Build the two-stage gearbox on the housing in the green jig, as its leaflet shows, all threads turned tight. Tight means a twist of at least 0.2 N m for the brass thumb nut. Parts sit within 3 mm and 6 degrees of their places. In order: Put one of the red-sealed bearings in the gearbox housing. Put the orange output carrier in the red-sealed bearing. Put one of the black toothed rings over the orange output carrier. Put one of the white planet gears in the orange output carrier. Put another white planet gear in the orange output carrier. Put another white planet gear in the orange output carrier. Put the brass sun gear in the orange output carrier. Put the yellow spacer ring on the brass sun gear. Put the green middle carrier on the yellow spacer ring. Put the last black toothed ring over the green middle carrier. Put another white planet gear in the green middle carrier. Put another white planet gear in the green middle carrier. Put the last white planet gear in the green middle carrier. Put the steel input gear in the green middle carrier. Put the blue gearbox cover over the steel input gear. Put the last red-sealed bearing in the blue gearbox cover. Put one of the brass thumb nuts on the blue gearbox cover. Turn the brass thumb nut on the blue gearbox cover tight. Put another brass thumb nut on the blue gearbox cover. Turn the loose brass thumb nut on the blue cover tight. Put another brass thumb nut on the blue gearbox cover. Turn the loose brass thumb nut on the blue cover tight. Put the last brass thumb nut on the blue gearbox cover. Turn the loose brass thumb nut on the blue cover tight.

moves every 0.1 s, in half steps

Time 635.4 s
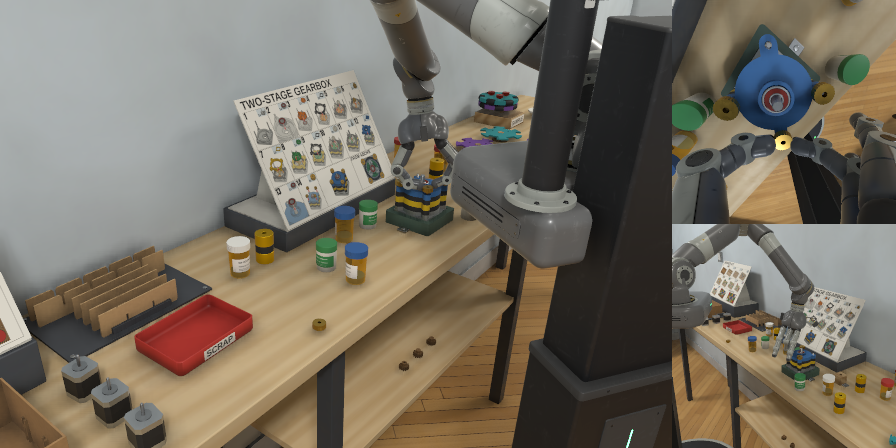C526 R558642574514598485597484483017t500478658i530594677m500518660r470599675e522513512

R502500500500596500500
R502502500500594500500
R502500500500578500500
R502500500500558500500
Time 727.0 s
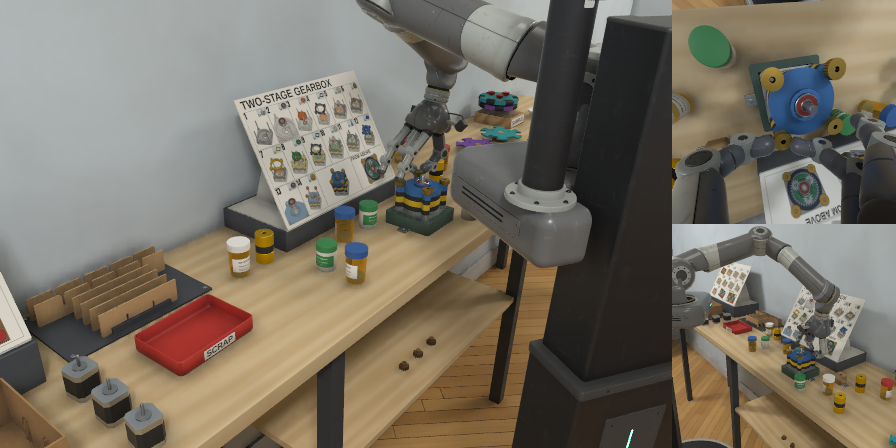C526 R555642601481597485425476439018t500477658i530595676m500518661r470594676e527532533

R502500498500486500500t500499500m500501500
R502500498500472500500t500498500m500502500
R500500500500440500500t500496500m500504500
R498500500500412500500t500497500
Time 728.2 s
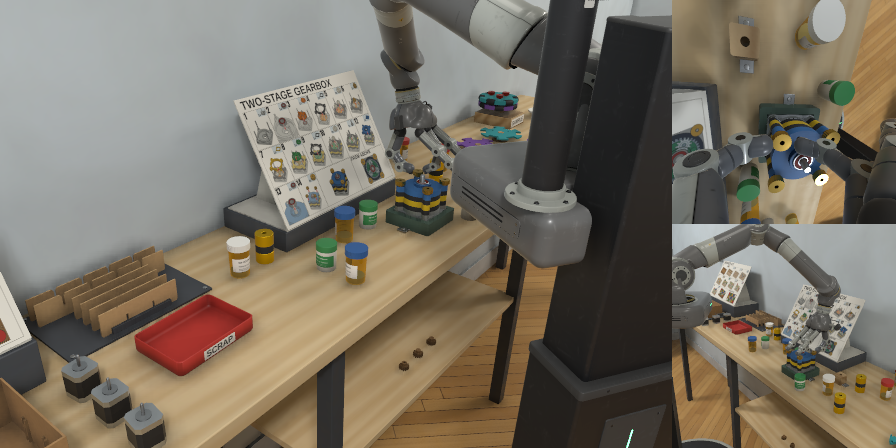C526 R556642601519597485578475442025t500474658i530622659m500523661r470623659e530520530

R500498500502400500500
R500498498502400500500
R499500496500400500500t500501499
R502500498500404500500r500501499
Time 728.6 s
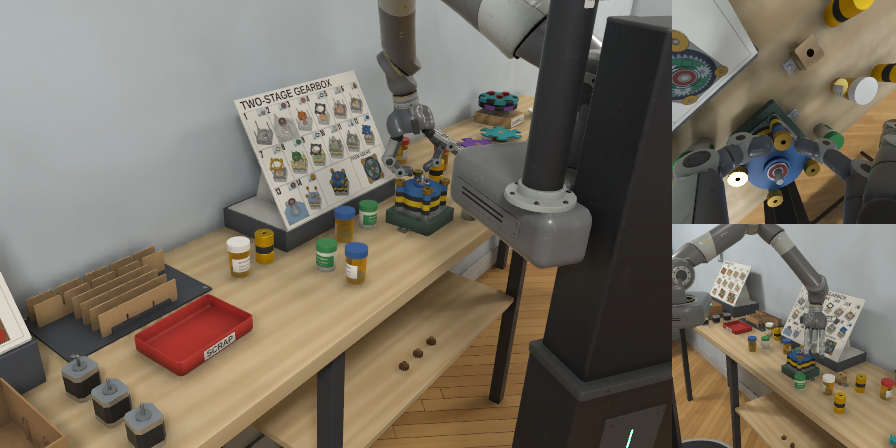C526 R556642601523597505594476524024t500475658i530624658m500523661r470623659e533510525

R502498500502420500500t500501500i500500499
R500498500502442500500i500501499
R500500500500470500500i500501499r500501499
R500500500500492500500
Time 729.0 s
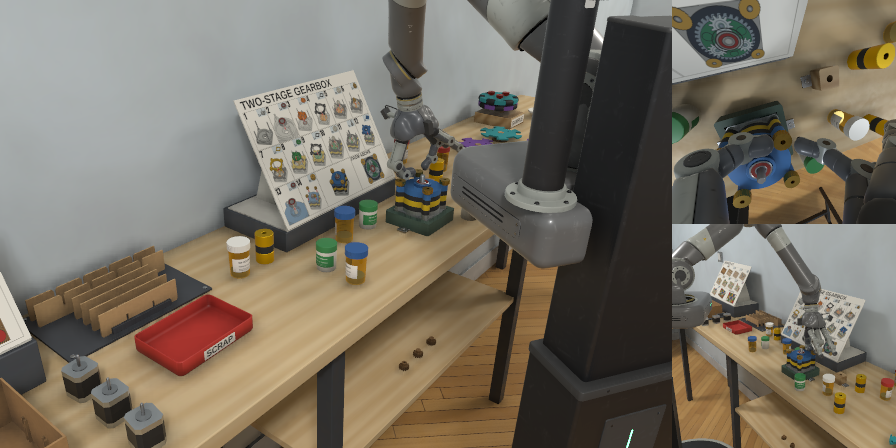C526 R556642601520597514579476556024t500475658i530624657m500523661r470624658e539502525

hold
hold
Rm500494500
hold
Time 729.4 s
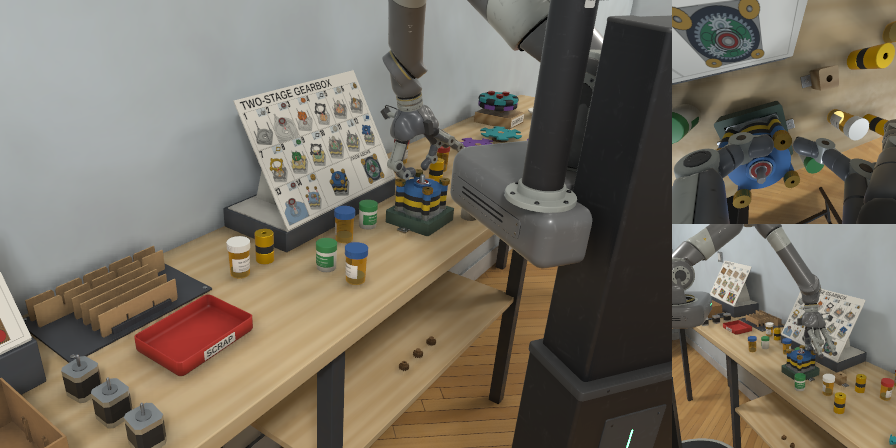C526 R556642601520597514579476556021t500475658i530624657m500520661r470624657e539502525

Rm500494500
Rm500494500
Rm500499499
Rt500502499i500498502m500496498r500498501
Rt500504498i500493506m500495497r500494505
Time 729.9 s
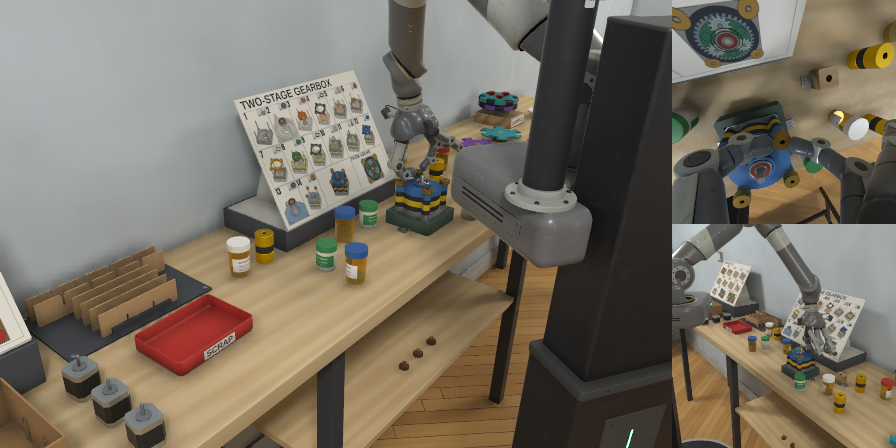C526 R556642601520597514579476556018t500476658i530623658m500517661r470623658e539502525

Ri500493506m500494497r500492506
R500500500500502500500t500505498i500492506m500492496r500492506
R500500500500508500500t500506498i500492506r500492506
R500500500500524500500i500492506m500491495r500492505
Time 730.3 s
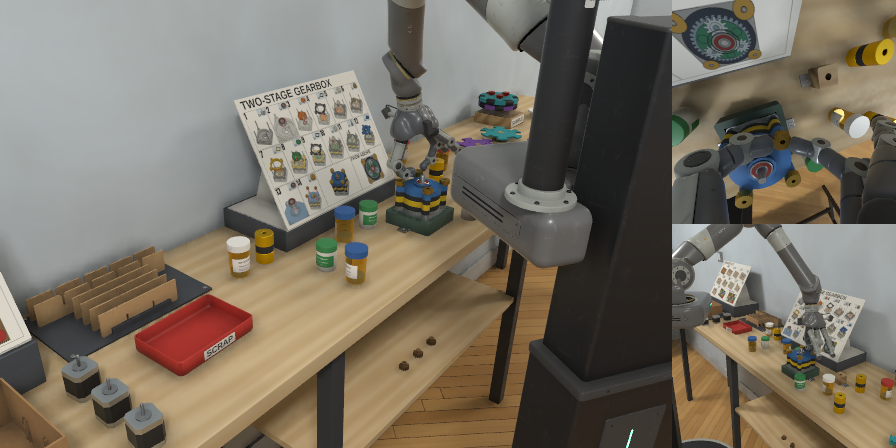C526 R556642601521597513582476551017t500476658i530613666m500517661r470613666e539503525

R500500500500546500500i500492505r500492505
R500502500500570500500i500492505r500492505
R500502500500592500500t500506497i500492505r500492504
R502502500500606500500i500492505r500492504
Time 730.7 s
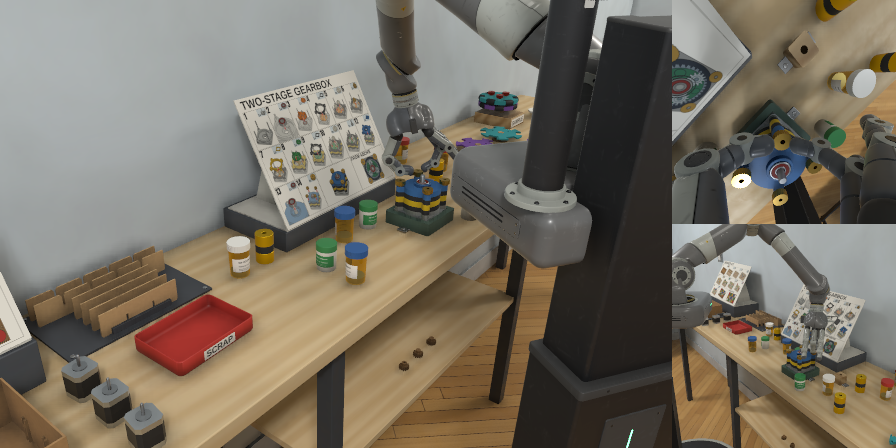C526 R556642601524597499597476496017t500476658i530604672m500517661r470603672e532511525

R502502500500610500500r500493504
R502502502500610500500
R502502502500610500500r500495503
R502502500502608500500
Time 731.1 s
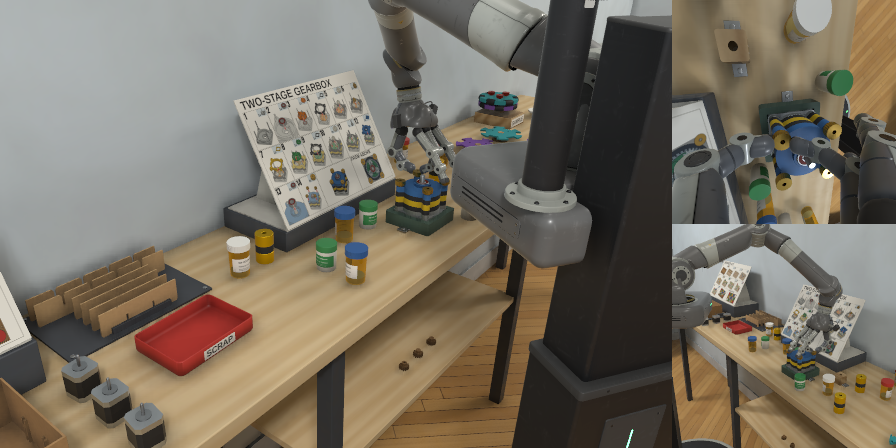C526 R556642601515597481561476424017t500476658i530599675m500517661r470596675e530522530

R502502500502610500500
R502502500500610500500
R504502499498610500500
R504502499500610500500
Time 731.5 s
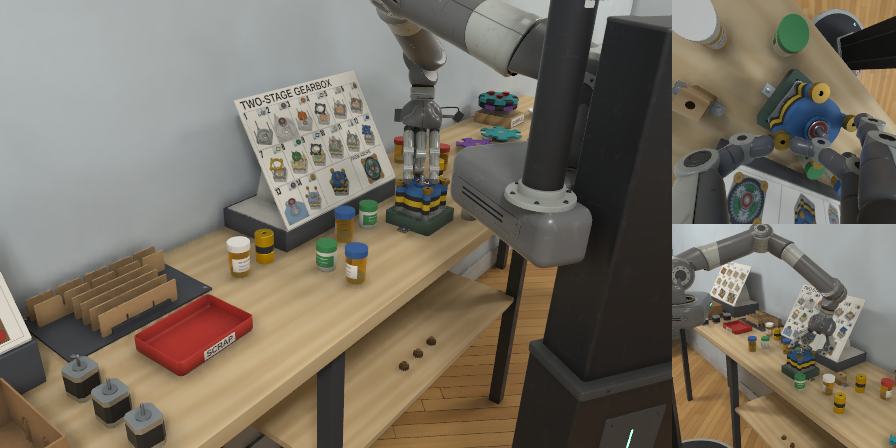C526 R555642601496597476483476405017t500476658i530599675m500517661r470595676e530528534

R504502499500608500500
R504500499500598500500
R502500500500578500500
R502500500500550500500e484516489
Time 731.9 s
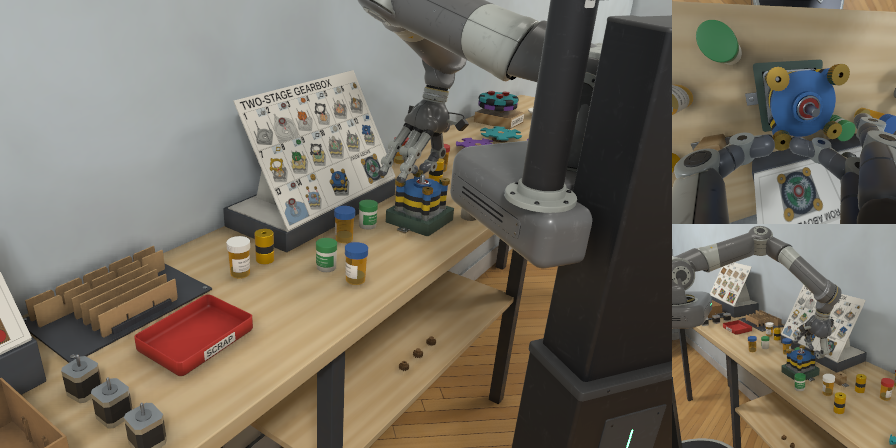C526 R555642601482597483430476433017t500476658i530599675m500517661r470595676e528532533

R502500500500520500500
R502500500500504500500
hold
hold
R502500500500498500500t500503499m500495498
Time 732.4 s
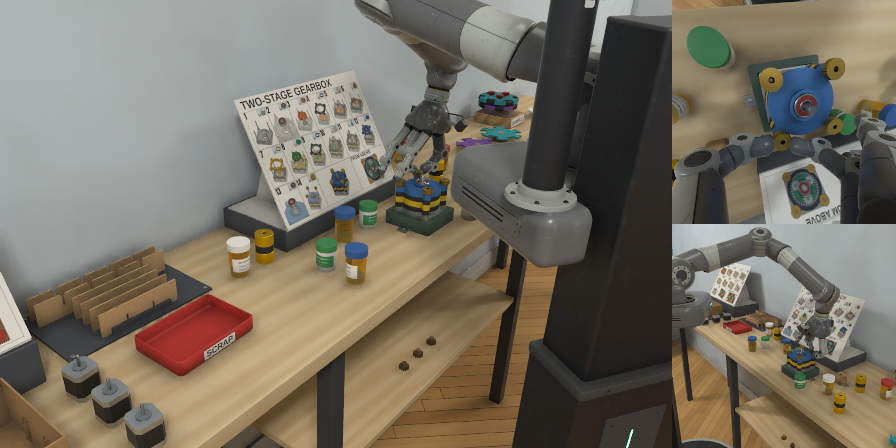C526 R555642601481597485424476440017t500476658i530599675m500517661r470595676e526533532

R502500500500494500500t500499500m500499500
R502500500500486500500t500498500m500502500
R502502500500472500500t500497500m500503500
R500502500500442500500t500496500m500504500
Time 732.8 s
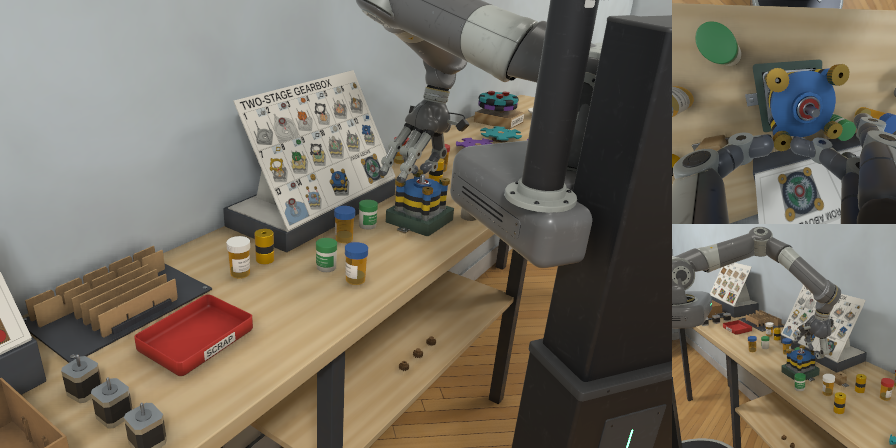C526 R556642601482597483429476434019t500475658i530599675m500518661r470595676e527532533

R498500500500412500500t500499500
R498498500500400498500i500508495m500503500r500510495
R498498500500400498500t500502500i500514491m500502499r500519489
R498500500500400500500i500515490r500520488
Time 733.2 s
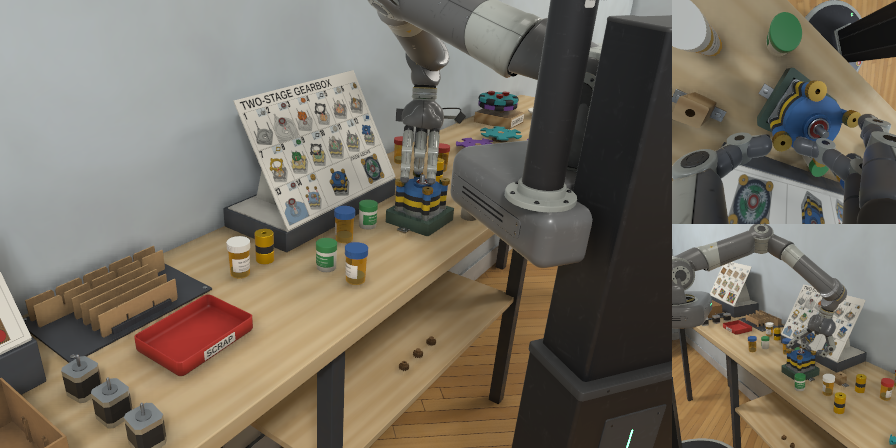C526 R556642601499597476495476403025t500474658i530606671m500522661r470604672e530529534

R500500500500398500500i500515489r500517488
R500500500500398500500i500512491r500512491
R498500498500400500500i500509493
R500498498502400500500
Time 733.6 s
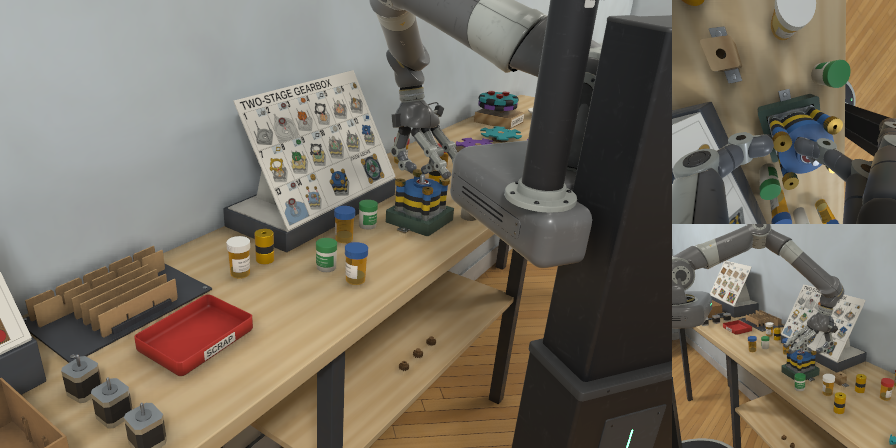C526 R556643601516597481565476428024t500475658i530623659m500523660r470623659e530523531

R500498498502400500500r500501499
R500500498500400498500
R500500498500400498500
R500500498502402500500
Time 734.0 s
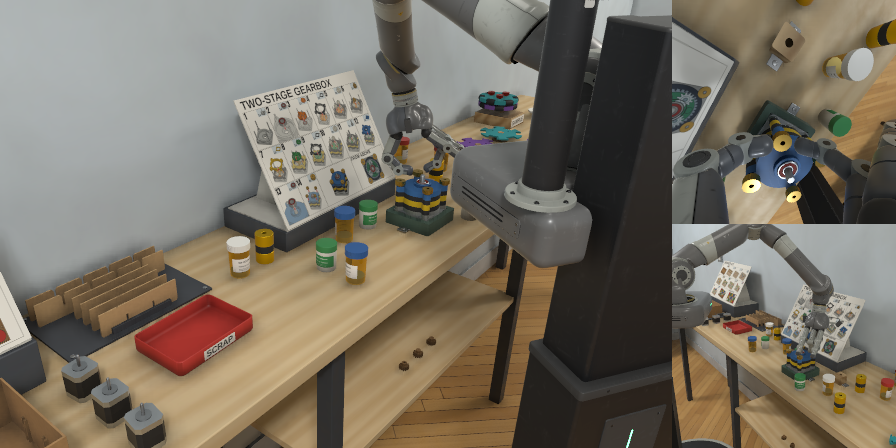C526 R556642601524597498597476496024t500475658i530624657m500523660r470624658e531514526

R502498498502404500500
R502498498500420500500
R502500498500442500500
R500500500500468500500
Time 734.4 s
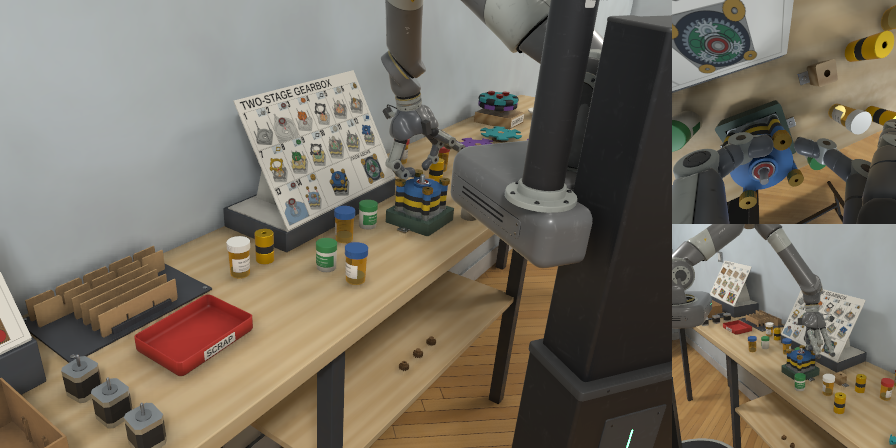C526 R556642601521597513581476553024t500475658i530624657m500523660r470624658e538504524

hold
hold
hold
Rt500505500i500500499m500495500r500501499
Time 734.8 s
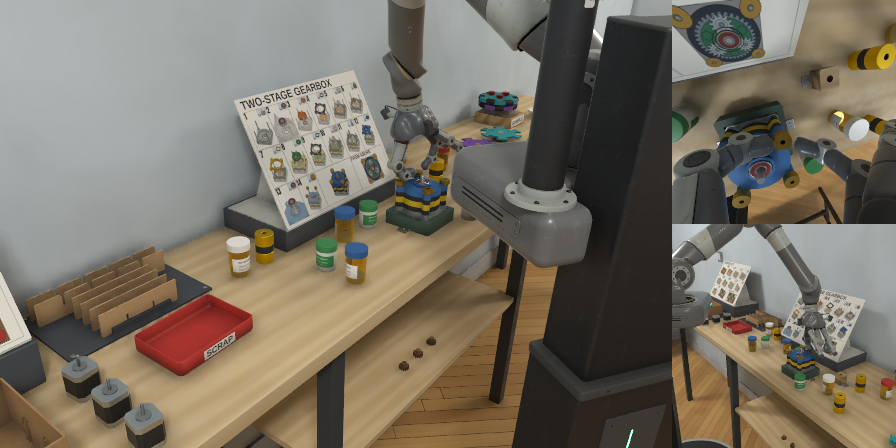C526 R556642601520597514579476556024t500475658i530624657m500523660r470624658e539503524

hold
R500500500500506502500t500500499i500501499m500495500
R502500502500516500500t500499499m500495500
R502500502500536500500t500500499m500499499
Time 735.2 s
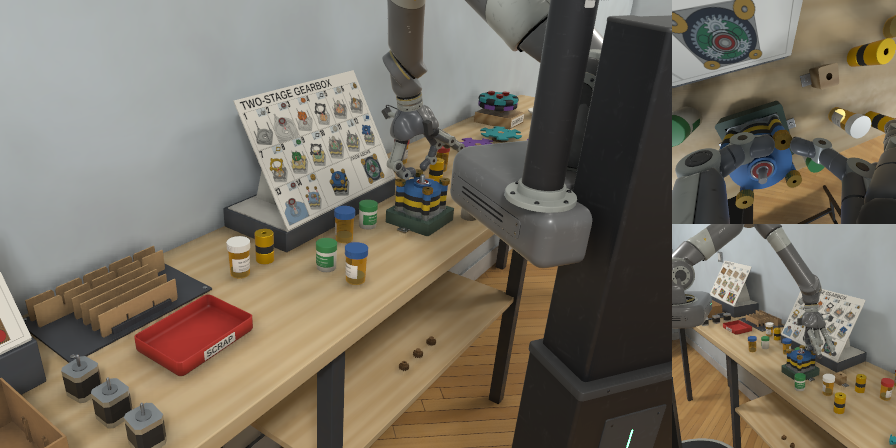C526 R556642601520597512582476552018t500476658i530625656m500517660r470625657e538504524

R500500500500556500500t500503499i500497503m500498498r500498502
R500502500500582500500t500505498i500493506m500495497r500493506
R500502502500602500500t500506498i500493506m500493497r500493506
R500500502500608500500t500505498i500492506r500492506
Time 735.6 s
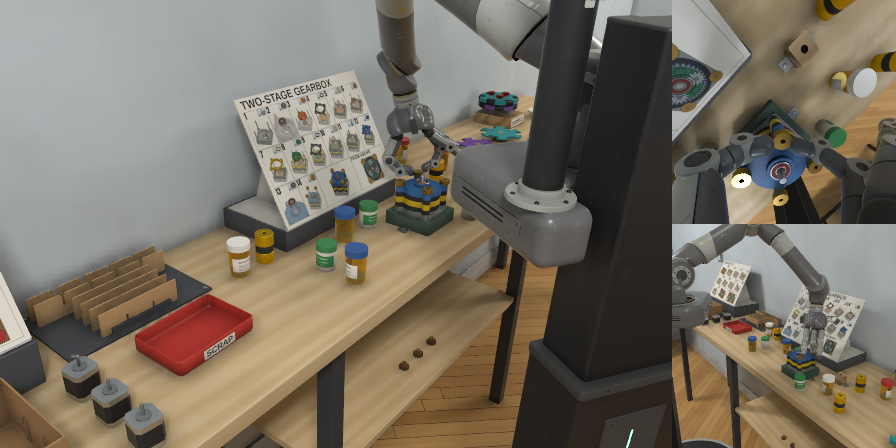C526 R556642601524597499597476496018t500476658i530620661m500518660r470619661e531513525

R503500504500610500500i500492506r500492506
R503502504500610500500i500492506r500492506
R504502501500610500500i500492505m500493496r500492505
R504502501500610500500i500492505r500492505
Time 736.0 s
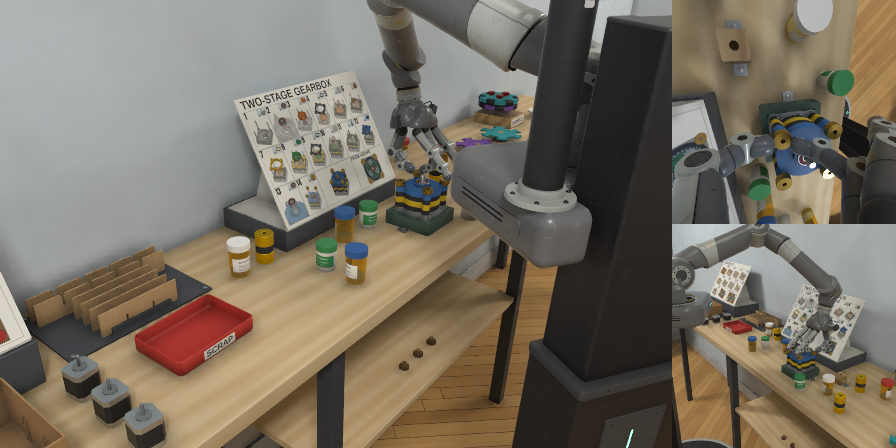C526 R556642601515597482561476424018t500476658i530610668m500518660r470610668e529524530

R504502501500610500500i500492505r500492505
R504502501500610500500i500492505r500492505
R506502499498610500500i500493503r500493504
R506502499498610500500
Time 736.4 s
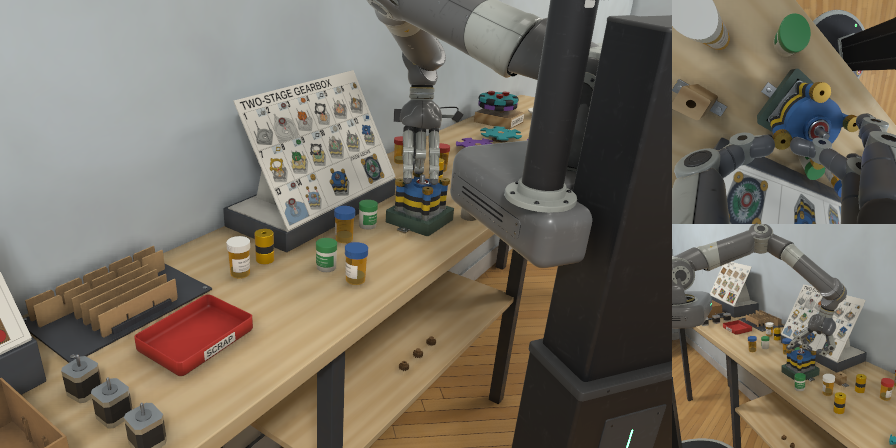C526 R555642601496597476484476404018t500476658i530600674m500518660r470600674e530529534

R506502499500608500500i500497501
R504502497500590500500i500496502r500498501
R504500497500566500500
R504500497500536500500
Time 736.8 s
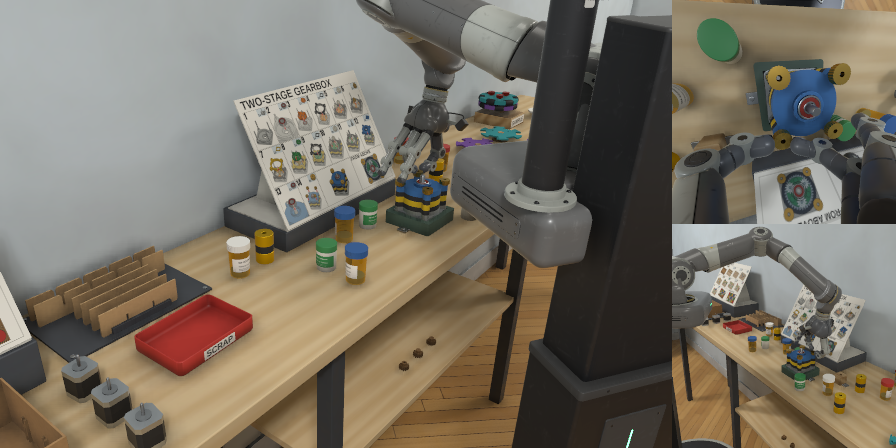C526 R555642601483597483430476433018t500477658i530596676m500518660r470598675e527533533

hold
hold
R504500497500496500500t500504498m500494497
R504500497500494500500t500501499m500498499
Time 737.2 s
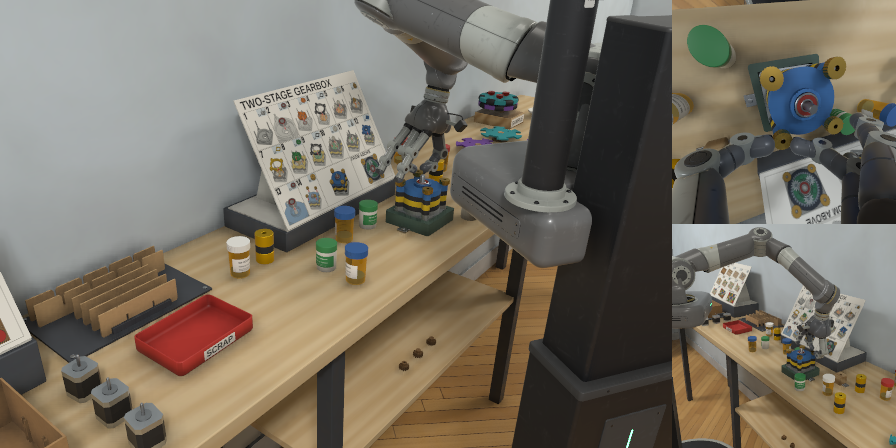C526 R555642601481597485424476440018t500477658i530594677m500518660r470597676e526533532

R504500497500486500500t500499500m500501500
R502500498500472500500t500498500m500502500
R502500500500440500500t500497500m500503500
R500502500500412500500t500497500m500503500
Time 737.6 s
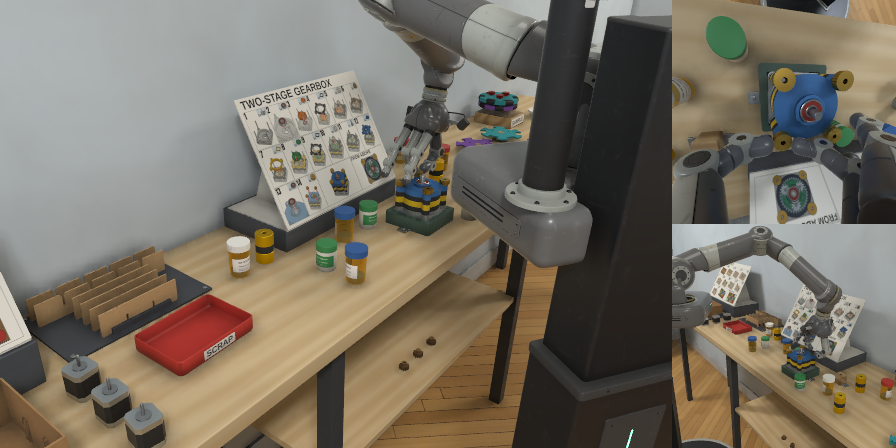C526 R556642601484597482436476427020t500476658i530594677m500519660r470597676e528531534

R498500500500400500500t500499500i500513493m500503500r500511494e509490504
R500498500500400500500t500501500i500517491r500516490
R498500498500400498500i500517490r500516490
R500500500500400498500i500516489r500514490
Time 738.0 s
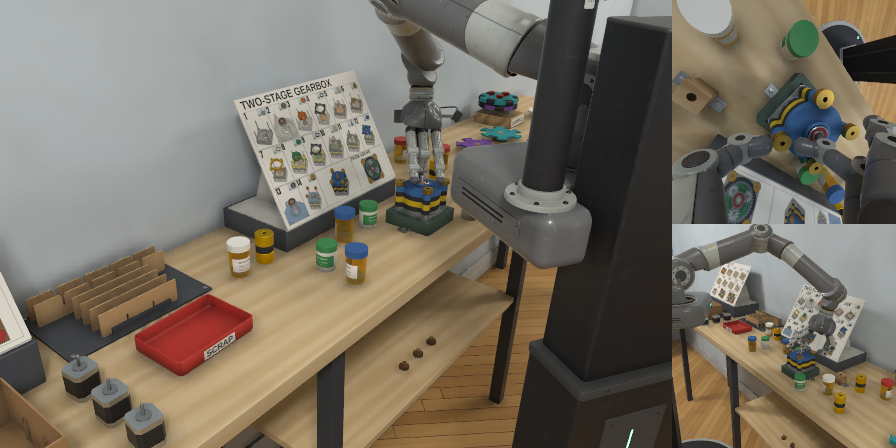C526 R556642601501597476504476403024t500474658i530608670m500522660r470609669e530528534

R498500500500398500500i500513490r500511491
R500500500500400500500
R500498498502400500500
R498498498502400500500
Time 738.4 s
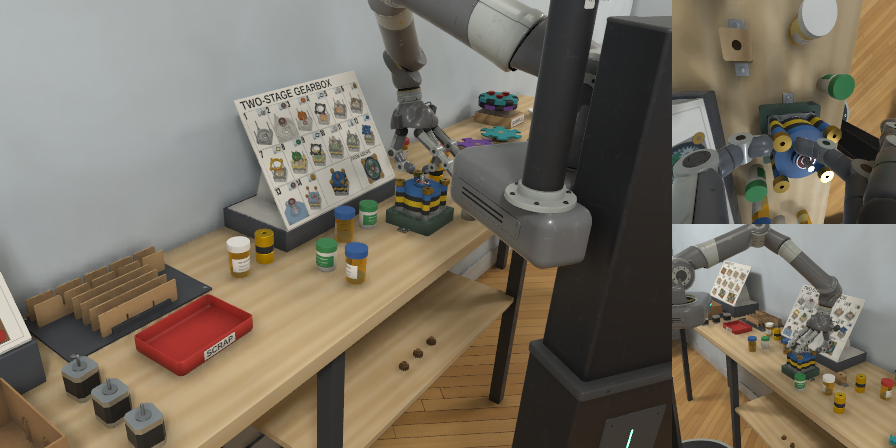C526 R556642601519597485578476442024t500475658i530622659m500522660r470622659e529521529

R498500498502400498500
R500500498500400498500r500501500
R502500498500400500500
R502498498502404500500i500501499r500501500
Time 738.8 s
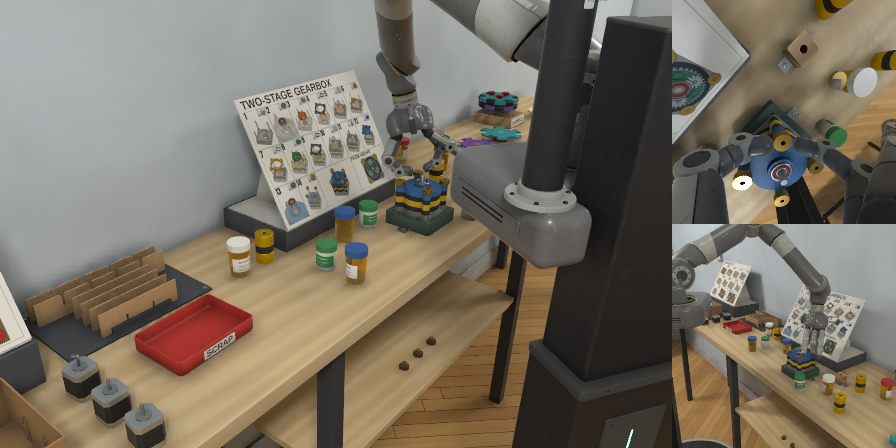C526 R556643601524597503596476514024t500475658i530623659m500522660r470624658e532511525

R502498498502420500500
R500500498500442500500
R500500500500470500500i500501499r500501498
R502500500500492500500r500502498
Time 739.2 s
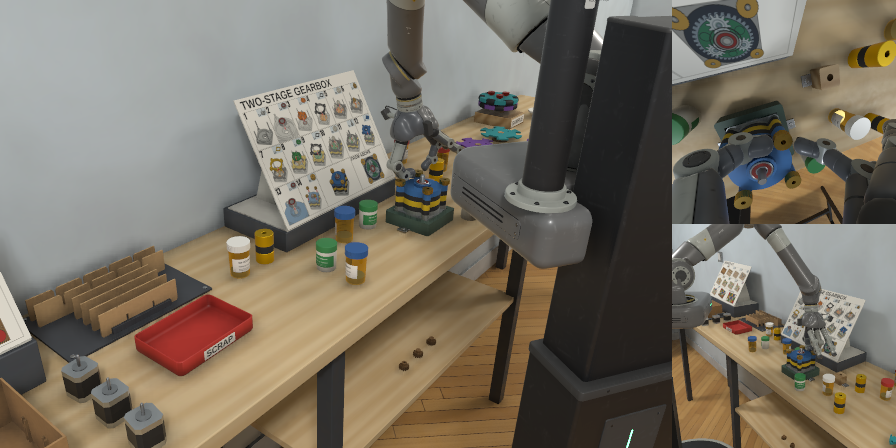C526 R556643601520597513580476555024t500475658i530624658m500522660r470622659e538503524

Rr500504497
hold
Rt500504500m500496500r500503498
Rt500505500m500495500
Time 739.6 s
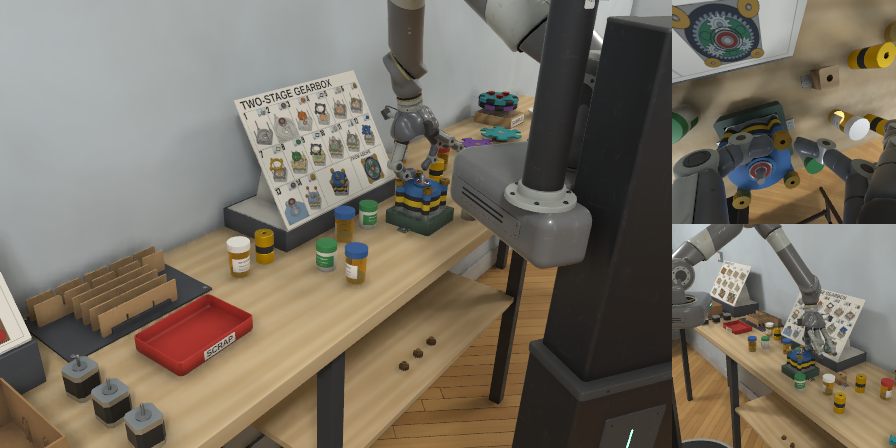C526 R556642601520597514579476556023t500475658i530624657m500522660r470625657e538503524

Rt500500499m500495500
Rt500499500m500495500
Rt500500499m500499499
R500500500t500503499i500498502m500498498r500499501
